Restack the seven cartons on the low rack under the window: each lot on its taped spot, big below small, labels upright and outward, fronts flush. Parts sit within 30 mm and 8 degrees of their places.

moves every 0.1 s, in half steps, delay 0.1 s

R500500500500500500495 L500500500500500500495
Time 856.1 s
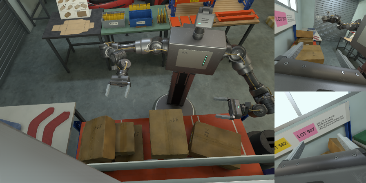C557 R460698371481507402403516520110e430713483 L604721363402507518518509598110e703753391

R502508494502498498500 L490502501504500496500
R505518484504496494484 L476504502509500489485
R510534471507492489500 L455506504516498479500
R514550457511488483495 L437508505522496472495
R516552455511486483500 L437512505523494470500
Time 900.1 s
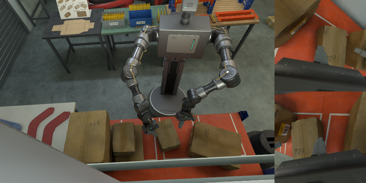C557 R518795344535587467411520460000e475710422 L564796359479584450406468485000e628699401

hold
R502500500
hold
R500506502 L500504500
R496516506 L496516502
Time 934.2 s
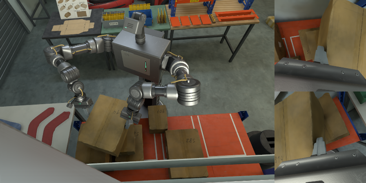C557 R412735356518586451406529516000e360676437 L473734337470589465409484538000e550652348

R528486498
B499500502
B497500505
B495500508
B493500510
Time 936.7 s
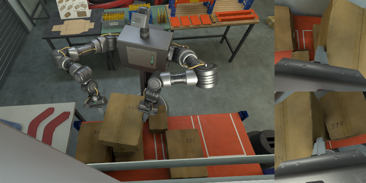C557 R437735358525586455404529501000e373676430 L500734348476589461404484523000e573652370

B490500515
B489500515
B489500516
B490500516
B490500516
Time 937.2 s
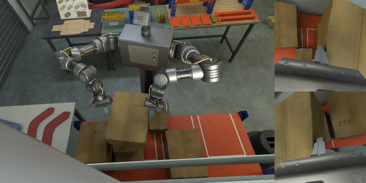C557 R445735359527586456404529496000e378676428 L509734353478589460403484518000e581652378

B490500515
B491500514
B492500512
B493500510
B495500507
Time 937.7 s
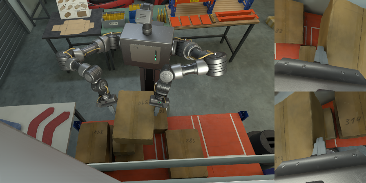C557 R454735361530586458405529491000e383676425 L518734358480589459402484513000e589652388

B497500505
hold
B498500501
B498500502
B496500505
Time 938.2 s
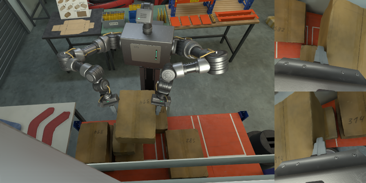C557 R455735361530586458405529490000e384676425 L519735359480589459402484512000e590652390

B495500508
B493500510
B492500512
B490500514
B490500516
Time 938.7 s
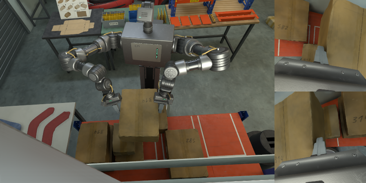C557 R460735363531586459405529487000e387676424 L524734363482589458402484509000e594652395

B490500516
B489500516
B489500516
B489500516
B491500515
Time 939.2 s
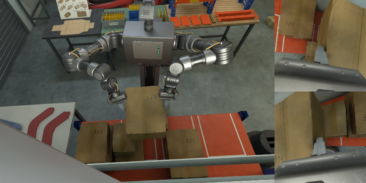C557 R469735366534586461406529482000e392676423 L533734369484589457401484503000e600652405

B491500513
B492500511
B494500509
B496500507
B497500504
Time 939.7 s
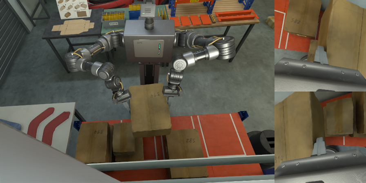C557 R476734368535586462407529478000e397676422 L539734374486589456401484499000e605652414

hold
B499500501
B497500504
B495500507
B493500510
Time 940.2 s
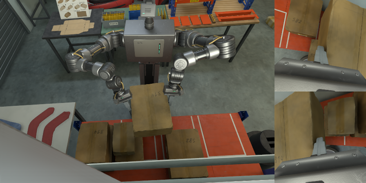C557 R478735369536586463407529477000e398676422 L541735376487589456401484498000e607652417

B492500513
B490500515
B490500516
B490500516
B490500515
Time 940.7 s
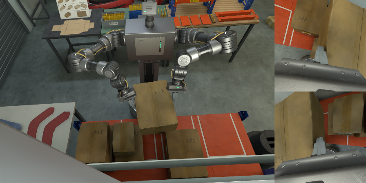C557 R485735372538586465408529472000e403676421 L548734383489589455402484493000e612652427

B490500514
B491500513
B493500511
B495500507
B497500504
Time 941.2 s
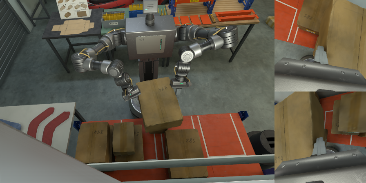C557 R491734375539586466410529468000e407676420 L554734388491589455402484489000e615652434

hold
B501500501
B503500503
B504500506
B506500509
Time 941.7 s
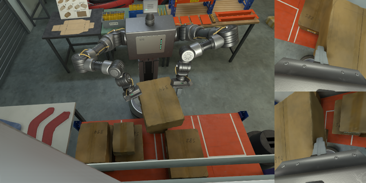C557 R493735375540586467410529467000e408676419 L555734388491589455402484487000e616652436

B507500511
B509500513
B510500515
B510500516
B510500516
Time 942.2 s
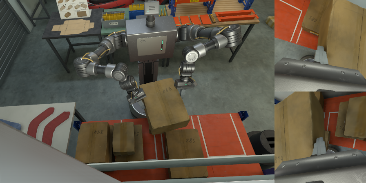C557 R500735370541586468412529463000e413676411 L562734386493589455403484483000e620652436

B511500516
B511500516
B510500516
B509500515
B508500513
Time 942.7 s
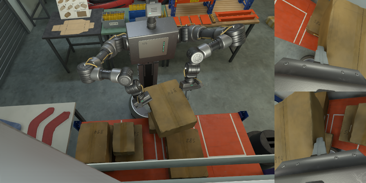C557 R509735364543586471414529458000e420676400 L570734384496589454404484477000e625652437

B507500511
B506500509
B505500507
hold
B501500502
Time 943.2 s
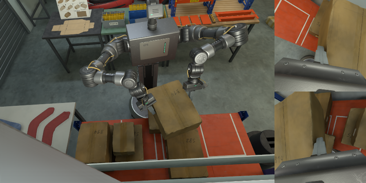C557 R515735361544586472415529455000e425676393 L575734383497589454405484474000e629652438

B501500502
B503500505
B504500507
B506500510
B508500512
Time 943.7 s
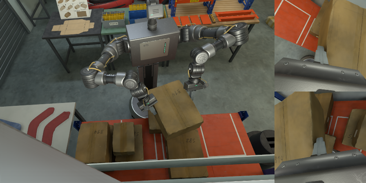C557 R517734360544586473416529454000e426676391 L577734383498589454405484473000e630652438

B509500514
B510500515
B510500516
B511500516
B510500516
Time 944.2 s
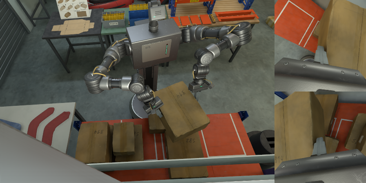C557 R527735355546586476419529449000e435676380 L585734381501589454407484467000e635652440

B510500516
B510500516
B510500515
B508500513
B507500511
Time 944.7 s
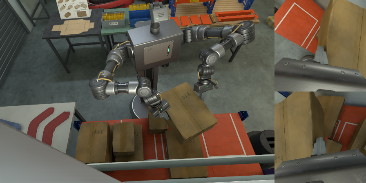C557 R536735351547586478421529445000e442676373 L593734380503589454409484463000e639652442

B505500508
B504500506
hold
B501500502
B502500502
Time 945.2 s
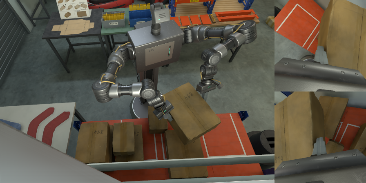C557 R540735349547586479423529443000e446676368 L596734380504589454410484461000e642652443

B503500505
B505500508
B506500510
B508500512
B509500514
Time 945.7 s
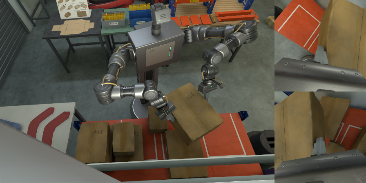C557 R544735348548586480424529442000e449676365 L599734380505589454410484459000e643652443

B510500516
B510500516
B511500516
B511500516
B510500516
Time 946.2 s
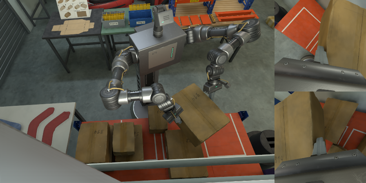C557 R555735344549586483428529437000e460676355 L609734380508589455413484453000e649652446

B510500516
B509500514
B508500513
B506500510
B505500508
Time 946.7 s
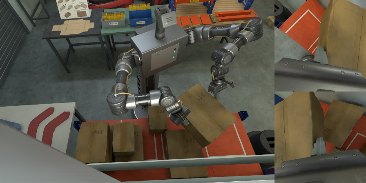C557 R564735342550586485431529434000e468676350 L615734380510589455415484449000e652652448

B504500505
hold
B501500502
B502500504
B505500507
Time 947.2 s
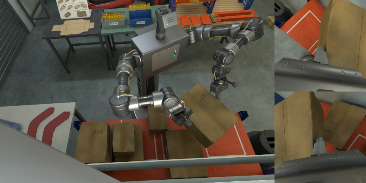C557 R567735342550586486432529433000e471676347 L618734380511589455416484448000e654652449

B507500510
B508500513
B509500515
B510500516
B510500516
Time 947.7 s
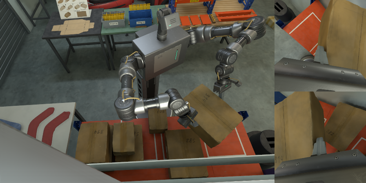C557 R575735340550586489435529430000e480676341 L625734381513589456419484444000e657652451

B510500515
B509500513
B507500510
B504500507
hold
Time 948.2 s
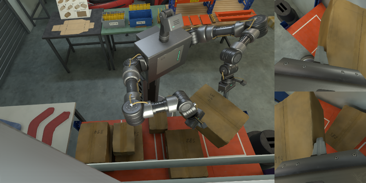C557 R583735339551586491438529427000e487676336 L631735382514589457421484441000e660652453

hold
hold
hold
hold
hold
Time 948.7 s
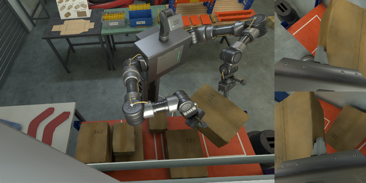C557 R583735339551586491438529427000e488676336 L631734382515589456421484440000e660652454

hold
hold
R520486524503498490500 L489484485492508505500
R526488526503504490500 L504488480492512505500
R540496531503510492500 L522496474492518505500
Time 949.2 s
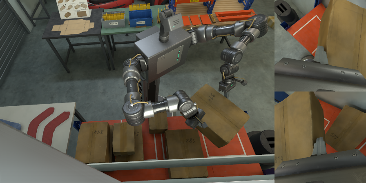C557 R584735339551585490437529428000e488676336 L632734381514589456420484442000e661652454

R549506534505514492500 L539506469491522507500
R559520537505518492500 L549518466491526507500
R561534539505520492500 L553532462491530507500
R561550539503522492500 L551546460492530505500
R561560539503522490500 L548556458492530505500
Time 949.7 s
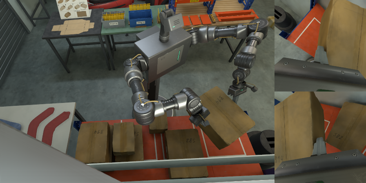C557 R592742343548585481425529440000e500678337 L647742376505589455411483457000e670663459

R561570539503522490500 L543566459492530505500e524564502
R561574539503520490500 L541570459493530507500e518562496
R561578539503520490500 L537574463493528507500e513564487
R561580537503518492500 L533576465493526507500e508566481
R559584535503518492500 L527580466493526507500e502566476
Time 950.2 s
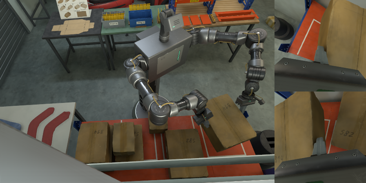C557 R603763348543585470414529457000e518689340 L663763368496589454404483476000e675678459

R559584535503518490500 L523580466493526507500e496566470
R559584535503518490500 L521580466493526507500
R559584533503516490500 L521582466493526507500
R559584533501516490500 L517584467495526508500
R558582531501514490500 L513582469496524506500
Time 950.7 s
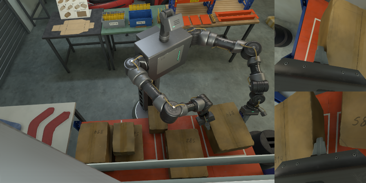C557 R613788352537585463408529473000e535706349 L676787362487589456402483495000e674695451

R544570524501510492500 L504570476496518506500
R529554518 L493556485
R513532511 L483534493
R505518510e496512500 L478518496497504508500
L478502496
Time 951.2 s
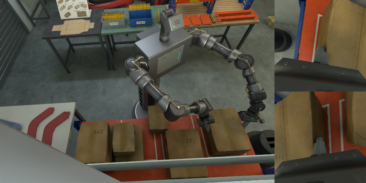C557 R618804355536584460407530480000e542720357 L682804359483588456402483503000e667712441

R505502506500498494500
R508502505
hold
hold
R506502502 L486500497
R502502502 L494500498
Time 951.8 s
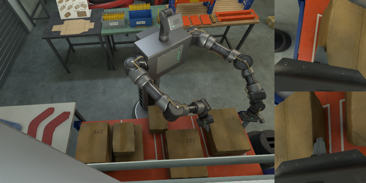C557 R618804355537584460407532480000e542720356 L682804359482588456402482503000e666713441

R494498501 L504496498
R484490501 L510488499
R482466497 L510466499
R486444495502498500500 L496444498498498502514
R479428484502492500500 L471430492498494504500
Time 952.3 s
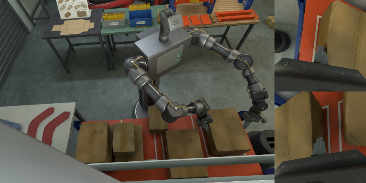C557 R616800355538584461408533480000e539718354 L683800358480588456402480505000e666712441

R464424473504484500500 L447428484498488506532
R449426462504478498500 L414428469497486508500
R436430453506474497500 L393434463497482510528
R428434448506472497500e389446441 L393440465497478510500
R432434450506472499500e386452450 L400444466495478510524e496468498
